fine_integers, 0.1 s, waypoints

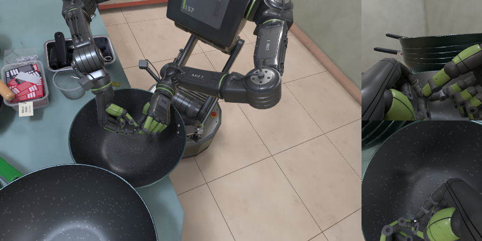R 559 28 124, -22 87 -43, 64 -20 -74, 0, tips 15 36 125, 16 57 125, 6 44 72, -10 40 64, -21 39 58. L 557 45 113, 75 -18 -64, -61 -56 -55, 0, tips 18 -37 106, 19 -53 108, 7 -43 68, -10 -42 60, -22 -40 54. Camera 849 244 750, -53 -15 -83, -48 86 16
55862,2775,12414,-18407,-8447,-2274,0,1496,3560,12470,1612,5700,12515,640,4355,7195,-970,4001,6390,-2140,3928,5772,55710,4517,11326,-22976,13229,-11919,0,1779,-3728,10595,1892,-5322,10778,663,-4349,6776,-1038,-4159,6042,-2177,-4018,5448

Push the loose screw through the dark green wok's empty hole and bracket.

55875,2780,12420,-18407,-8448,-2276,46,1572,4264,12300,1672,5335,12397,638,4351,7011,-973,4003,6209,-2125,3926,5606,55727,4458,11370,-23010,13195,-11879,0,1757,-3843,10564,1902,-5122,10615,646,-4363,6713,-1053,-4165,6058,-2082,-4019,5426
